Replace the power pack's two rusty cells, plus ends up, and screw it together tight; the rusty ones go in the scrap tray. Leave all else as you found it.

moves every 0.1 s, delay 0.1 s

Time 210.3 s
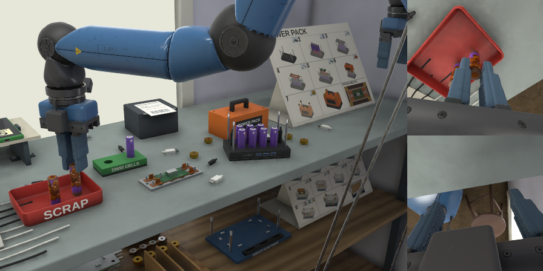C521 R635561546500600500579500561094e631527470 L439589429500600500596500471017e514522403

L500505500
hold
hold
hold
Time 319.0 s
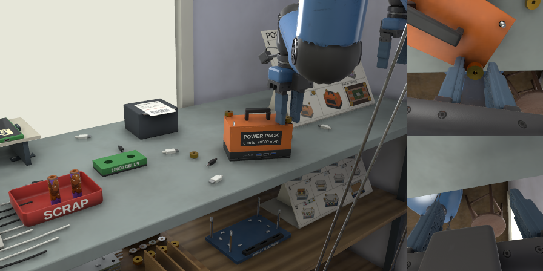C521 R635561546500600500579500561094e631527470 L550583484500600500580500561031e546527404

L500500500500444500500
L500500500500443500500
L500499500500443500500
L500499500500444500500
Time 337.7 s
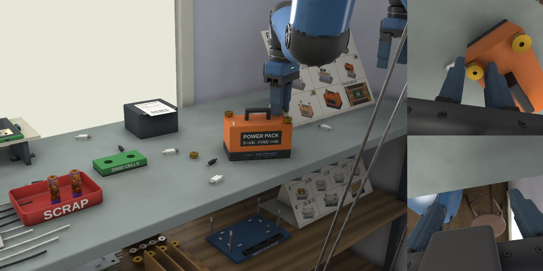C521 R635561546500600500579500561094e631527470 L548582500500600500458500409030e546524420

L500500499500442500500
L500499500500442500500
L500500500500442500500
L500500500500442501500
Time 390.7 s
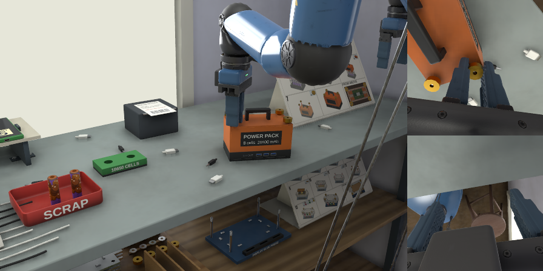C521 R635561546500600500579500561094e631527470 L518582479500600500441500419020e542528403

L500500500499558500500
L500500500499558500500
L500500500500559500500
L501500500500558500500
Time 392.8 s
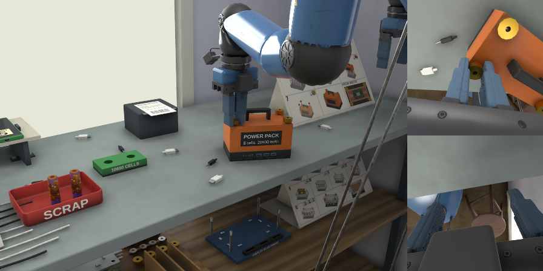C521 R635561547500600500579500561094e631527470 L518582479500600501586500550020e542528403

hold
L500500500500496500500
L500500500500475500500
L500500500500453500500
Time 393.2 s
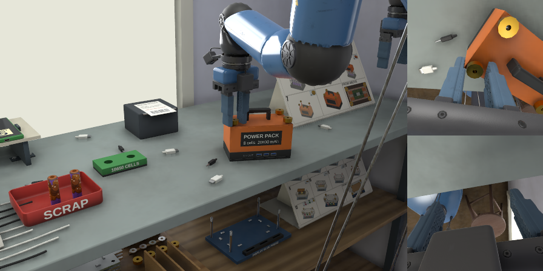C521 R635561546500600500579500561094e631527470 L518582479500600500582500557030e542528403

L500500500500444500500
L500500500500442500500
L500500500500441500500
L500500500500441500500
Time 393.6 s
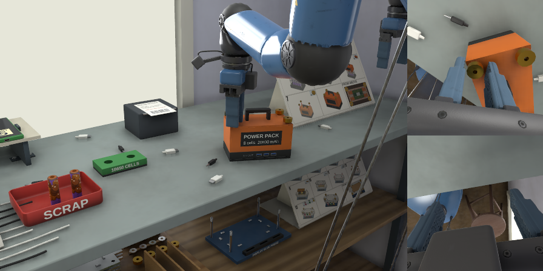C521 R635561546500600500579500561094e631527470 L518582479500600500510500599030e542528403

L500499500500442500500
L500499500500442500500
L500500500500442500500
L500500500500442500500
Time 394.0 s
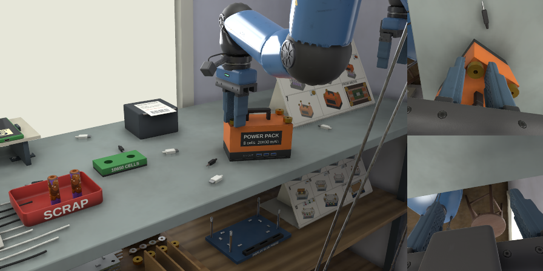C521 R635561546500600500579500561094e631527470 L518582479500600500429500570030e542528403

L500500500500442500500
L500500500500442500500
L500500500500442500500
L500499500500442500500
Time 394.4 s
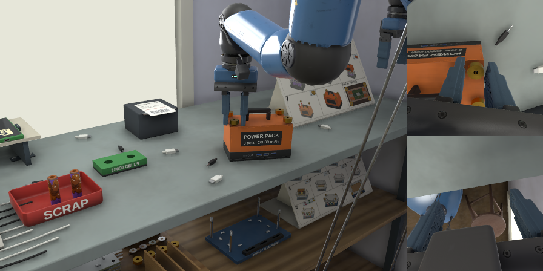C521 R635561546500600500579500561094e631527470 L518582479500600500401500488030e542528403

L500499500500442500500
L500500500500442500500
L500500499500442500500
L500500499500442500500
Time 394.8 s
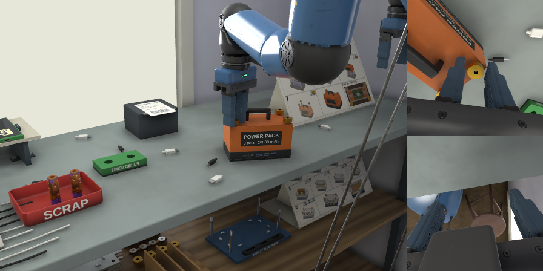C521 R635561546500600500579500561094e631527470 L518582479500600500447500415030e542528403

L500500500500442500500
L500500500500442500500
L500499500500442500500
L500499500500442500500
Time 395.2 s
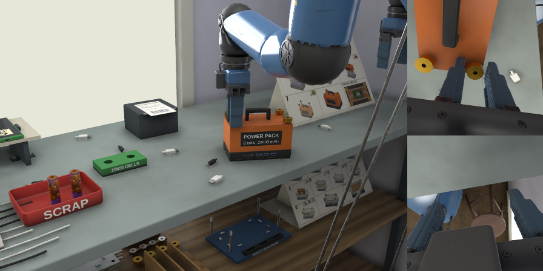C521 R635561546500600500579500561094e631527470 L518582479500600500533500406030e542528403

L500500500500442501500
L500500500500442501500
L500500500500442500500
L500500500500446500500
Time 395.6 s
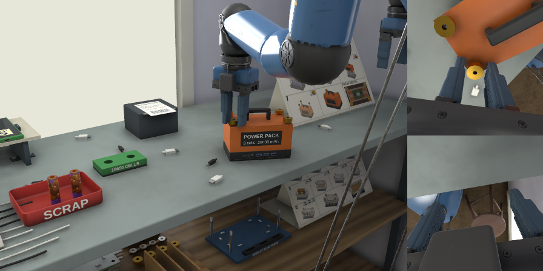C521 R635561546500600500579500561094e631527470 L518582479500600500594500467030e542528403

L500500500500466500500
hold
hold
L500499499500500500500
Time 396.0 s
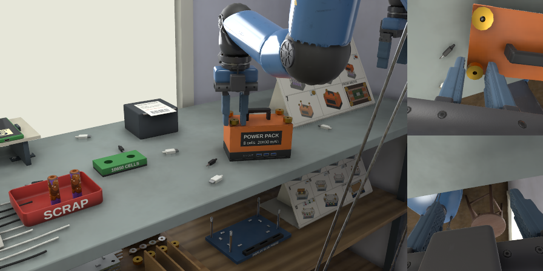C521 R635561546500600500579500561094e631527470 L518582479500600500600500508030e542527403

hold
L500500500500500500482
hold
hold
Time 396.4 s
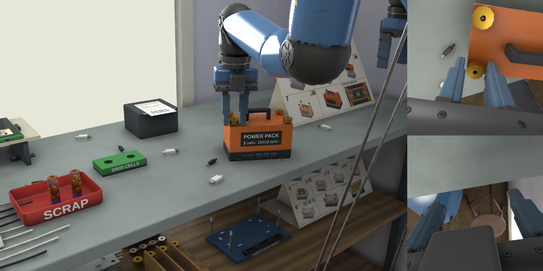C521 R635561546500600500579500561094e631527470 L518582479500600500600500508023e542528403

hold
L500499500500504500500
L501500499500525500500
L501500499500547500500
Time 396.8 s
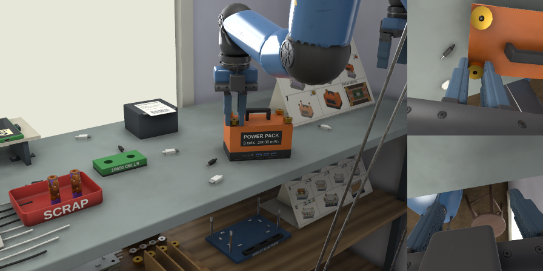C521 R635561546500600500579500561094e631527470 L518582479500600500600500491021e542528403

L501500499500556500500
L501500499500558500500
L501500499500558500500
L501500499500559500500
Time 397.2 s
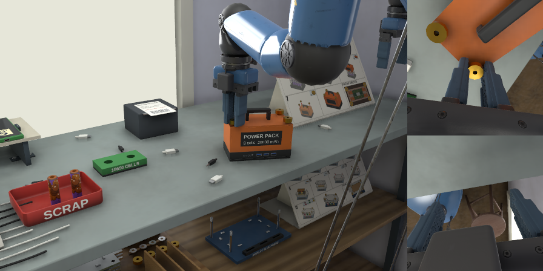C521 R635561546500600500579500561094e631527470 L518582479500600500557500418021e542528403

L501500499500559500500
L501500499500558500500
L501500499500558499500
L501500499500558499500
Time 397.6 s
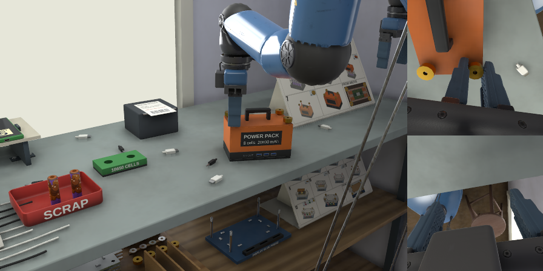C521 R635561546500600500579500561094e631527470 L518582479500600500471500404021e542528403

L501500499500558500500
L501499499500558500500
L501500499500558500500
L501500499500558500500
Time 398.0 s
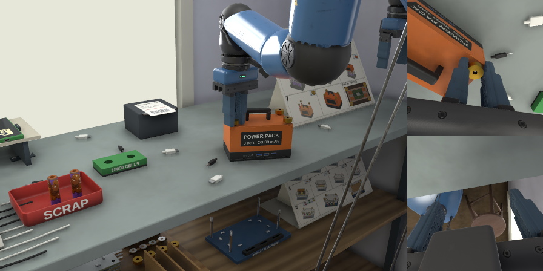C521 R635561546500600500579500561094e631527470 L518582479500600500407500463021e542528403

L501500499500558500500
L501500499500559500500
L501500499499558500500
L501500499499558500500
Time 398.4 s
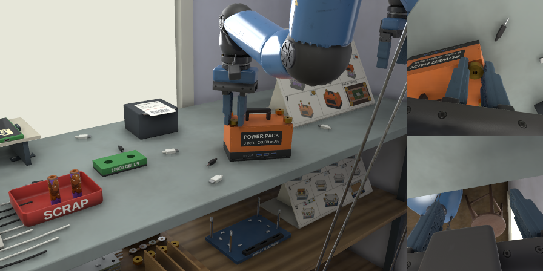C521 R635561546500600500579500561094e631527470 L518583479500600500413500549021e542528403

L501500499500558500500
L501500499500558500500
L501500499500558500500
L501500499500558500500
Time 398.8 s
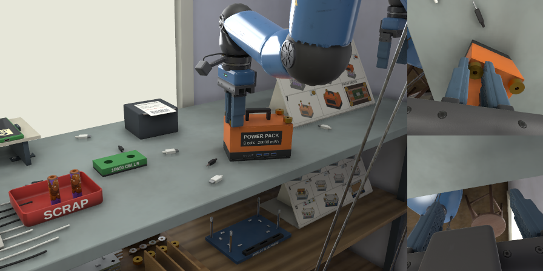C521 R635561546500600500579500561094e631527470 L518583479500600500484500599021e542528403

L501500499500559500500
L501500499500558500500
L501500499500558500500
L501499499499554500500
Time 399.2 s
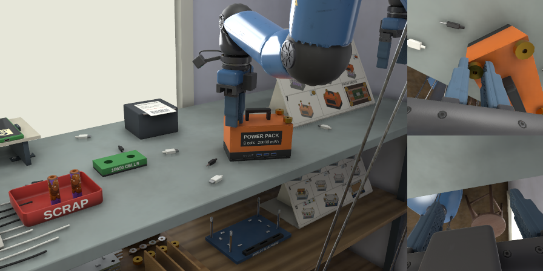C521 R635561546500600500579500561094e631527470 L518583479500600501567500574021e542528403

L501499499499533500500
L500499500500512500500
hold
hold
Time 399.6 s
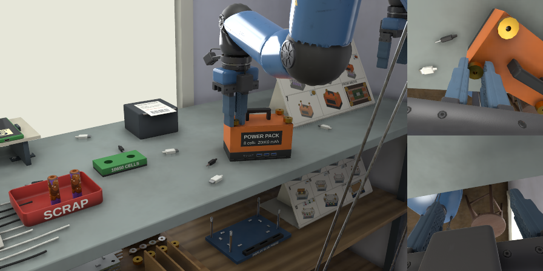C521 R635561546500600500579500561094e631527470 L518583479500600500586500550021e542528403

L500499500500499500510
hold
hold
hold
hold
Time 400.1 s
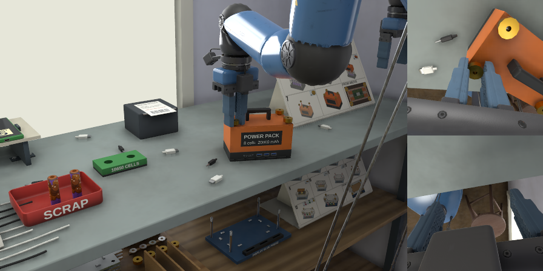C521 R635561546500600500579500561094e631527470 L518582479500600500586500551031e542528403

hold
L500500499500496500500
L500500499500476500500
L500500500500455500500
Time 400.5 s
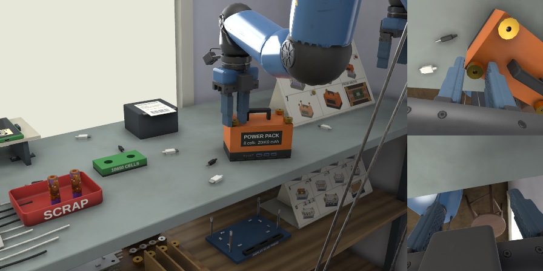C521 R635561546500600500579500561094e631527470 L518582479500600500582500558031e542528403

L500500500500446500500
L500499500500444500500
L500499500500444500500
L500499500500444500500
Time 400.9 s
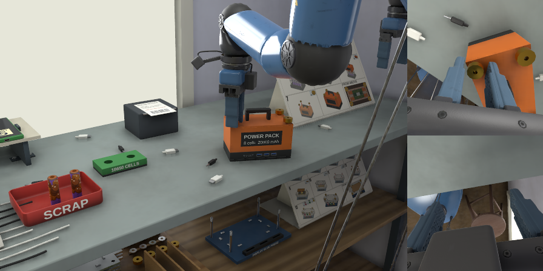C521 R635561546500600500579500561094e631527470 L518582479500600500513500599031e542528403

L500500500500444500500
L500500500500443500500
L501499500500443500500
L501499500500444500500
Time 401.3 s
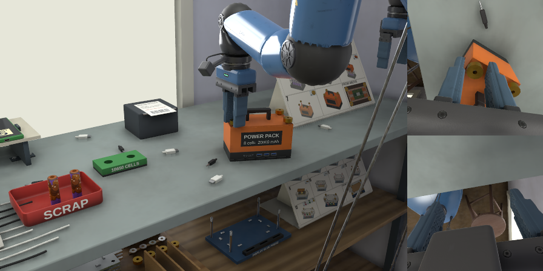C521 R635561546500600500579500561094e631527470 L518582479500600500433500574031e542528403

L500499499500444500500
L500499499500444500500
L500500500500444500500
L500500500500444500500
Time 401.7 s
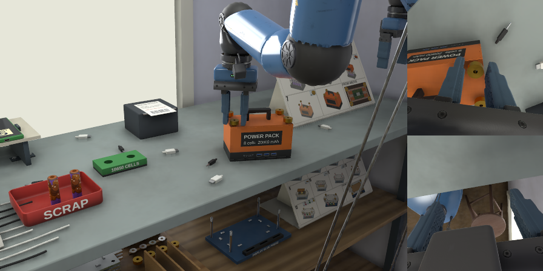C521 R635561546500600500579500561094e631527470 L518582479500600500400500497031e542528403

L500499500500443500500
L500499500500447500500
L500499500500468500500
hold
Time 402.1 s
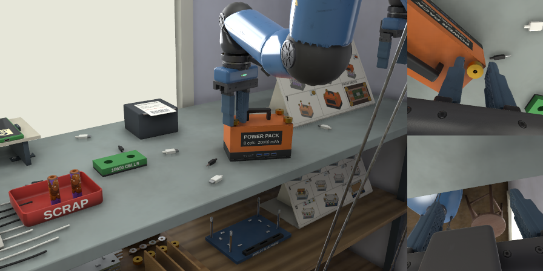C521 R635561546500600500579500561094e631527470 L518582479500600500432500426031e542528403

L500500500
L500500500500500500500
hold
L500500500500500500481
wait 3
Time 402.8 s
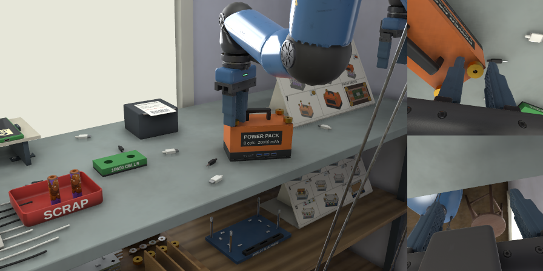C521 R635561546500600500579500561094e631527470 L518582479500600500435500424031e542528403

hold
hold
hold
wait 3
L500500500500504500500
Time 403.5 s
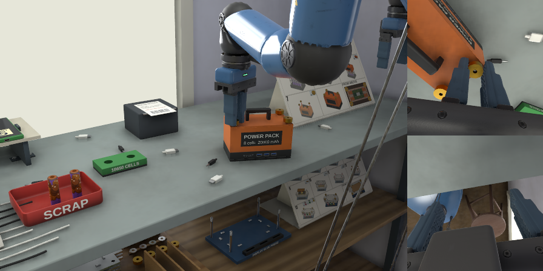C521 R635561546500600500579500561094e631527470 L518582479500600500435500424020e542528403

L500500500500524500500
L500500500500546499500
L500501500500555499500
L500502500500556500500
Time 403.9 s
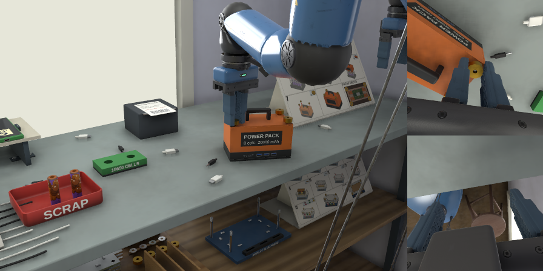C521 R635561546500600500579500561094e631527470 L518582479500600500407500462020e542528403

L500502500500556500500
L500502500500556500500
L500502500500556500500
L500502500500556500500
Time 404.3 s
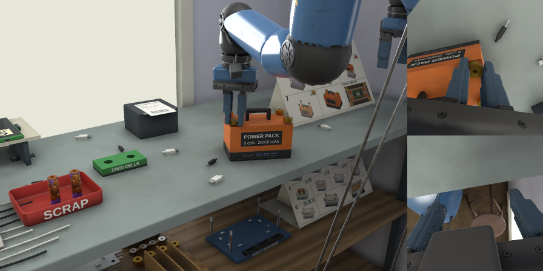C521 R635561546500600500579500561094e631527470 L518582479500600500411500546020e542528403

L500502500500557500500
L500502500500557500500
L500502500500556500500
L500502500500557500500
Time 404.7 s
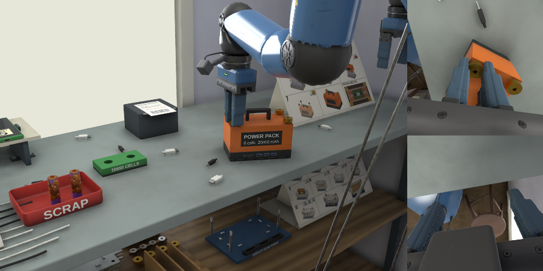C521 R635561546500600500579500561094e631527470 L518582479500600500477500597021e542528403

L500502500500558500500
L500502500500557500500
L500501500500556500500
L500501500500553500500
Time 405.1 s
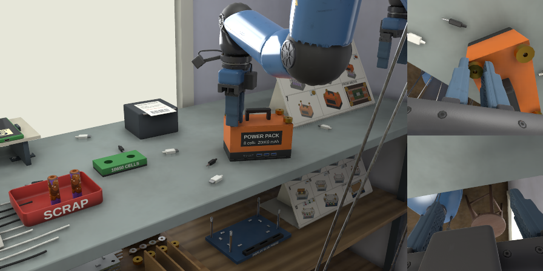C521 R635561546500600500579500561094e631527470 L518582479500600500559500581021e542528403

L500501500500533500500
L500501499500512500500
hold
hold
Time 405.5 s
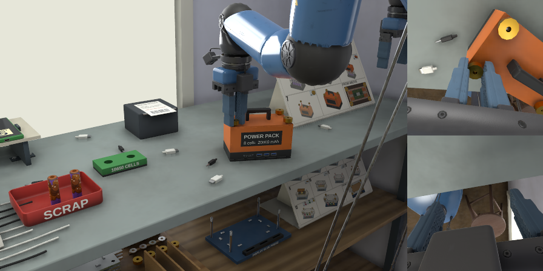C521 R635561546500600500579500561094e631527470 L518582479500600500586500551021e542528403

L500501500500500500519
hold
hold
hold
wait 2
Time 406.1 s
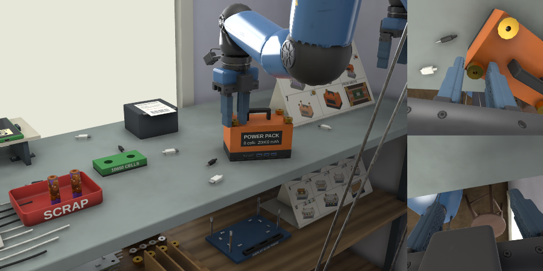C521 R635561546500600500579500561094e631527470 L518583479500600500586500550040e542528403

L500497500
L500488499
L500480499500499500500
L501478501500496500500
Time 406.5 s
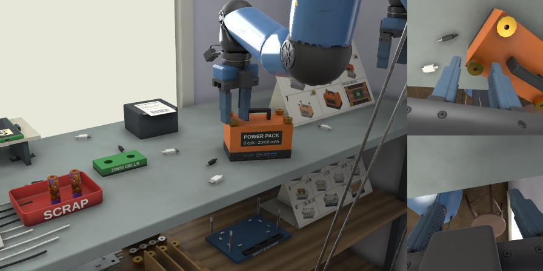C521 R635561546500600500579500561094e631527470 L518578479500600500586500551040e542528403

L504480503500491500500
L510484507499478500500
L516487511499465499500
L519489514500457500500
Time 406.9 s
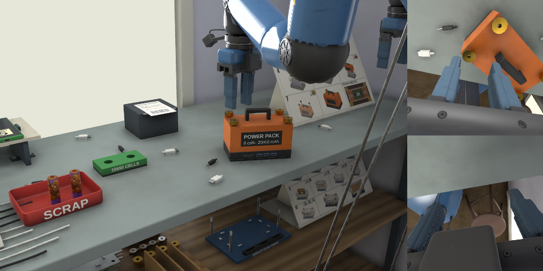C521 R635561546500600500579500561094e631527470 L522570482500600500565500576040e542527406

L520490515500454500500
L520491513500454500500
L518493512500458500500
L512501508500471500500
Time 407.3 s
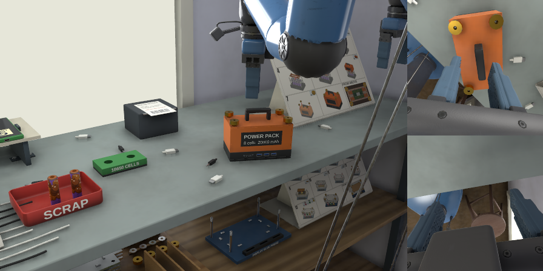C521 R635561546500600500579500561094e631527470 L531567488500600500502500600040e542526412

L507508505500484500500
L504509502500492500500
L503506500
L501503500
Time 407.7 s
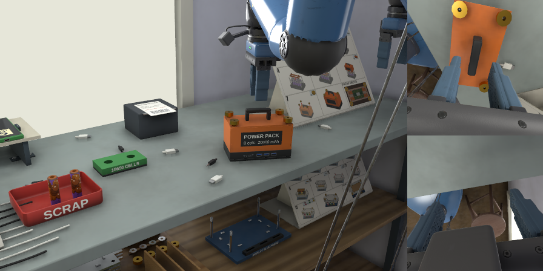C521 R635561546500600500579500561094e631527470 L533570490500600499486500599040e543526412

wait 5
L500500499
hold
hold
L500500500
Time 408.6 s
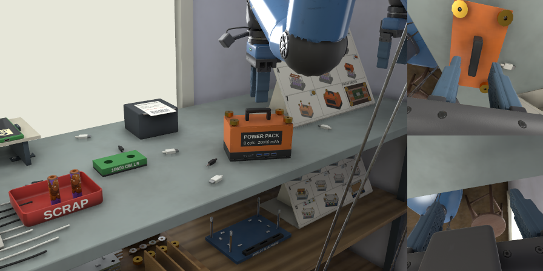C521 R635561546500600500579500561094e631527470 L533570490500600500486500599040e543526412

hold
L500501500
L500508500501500499500
L500516500
L500520499
L501519499
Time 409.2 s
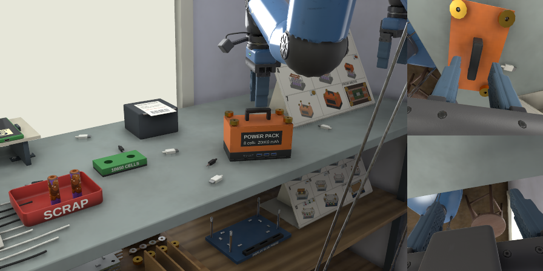C521 R635561546500600500579500561094e631527470 L533575490501600500486500599040e543526411

L501516500
L500511500
L500506500
hold
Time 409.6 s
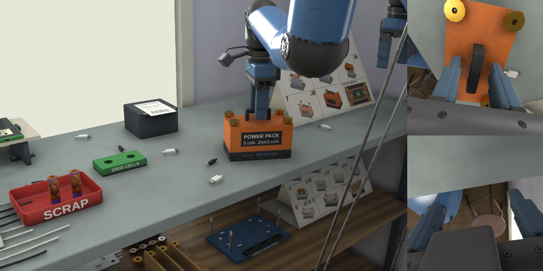C521 R635561546500600500579500561094e631527470 L533581490501600500486500599040e543526410

hold
hold
L500499500500500500460
hold
hold
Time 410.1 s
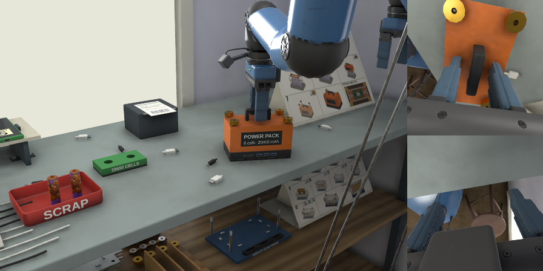C521 R635561546500600500579500561094e631527470 L533582490501600500486500599031e543526410

hold
hold
L500500500
L500494502500499500500
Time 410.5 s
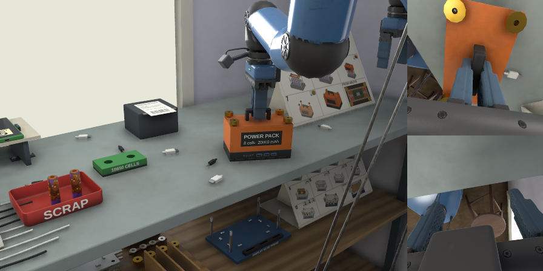C521 R635561546500600500579500561094e631527470 L533582490501600500486500599013e543526410

L499484504
L497478516500495500500
L495478531500489500500
L493484545501485500500
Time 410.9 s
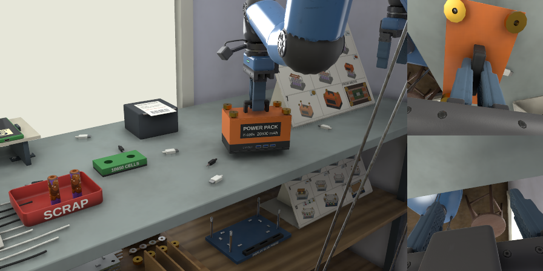C521 R635561546500600500579500561094e631527470 L532576497501600499477501597013e542525418

L491491555501482500500
L490496559500480500500
L490496559500480501500
L491500548501483501500
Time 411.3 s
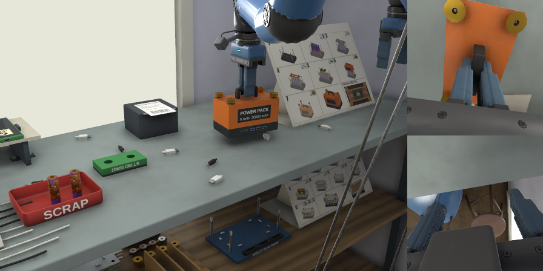C521 R635561547500600500579500561094e631527470 L527575522501600499450501587013e538513443

L494507533501488500500
L497512517500493500500
L499510506
L501506500
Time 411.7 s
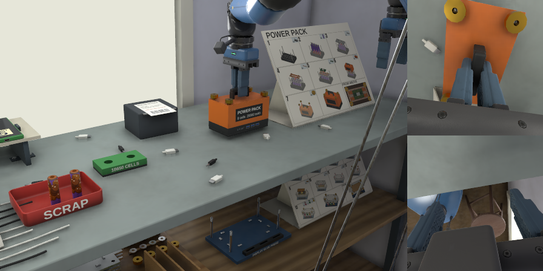C521 R635561547500600500579500561094e631527470 L525581532500600500440500580013e536503454

hold
hold
L500497500
hold
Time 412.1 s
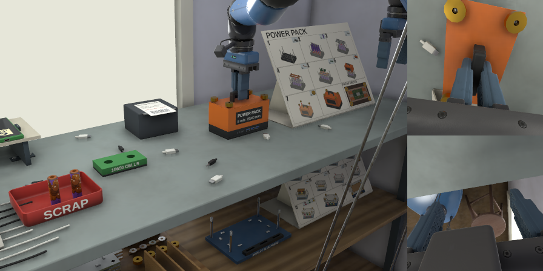C521 R635561547500600500579500561094e631527470 L525582532500600500440500580013e536503455

hold
hold
L501500500501500500540
L501500500501500500540
L500500499500500500540
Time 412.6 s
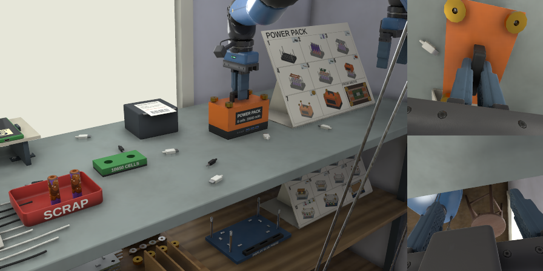C521 R635561546500600500579500561094e631527470 L525582532500600501440500580016e536503455

L500500499500500500540
L500501499500500500530
hold
hold
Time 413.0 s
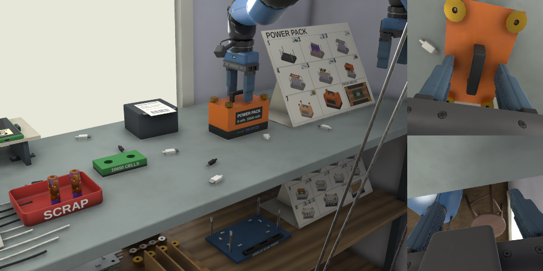C521 R635561547500600500579500561094e631527470 L525582532500600501440500580060e536503455

hold
L500495499
L500487498
L501478494
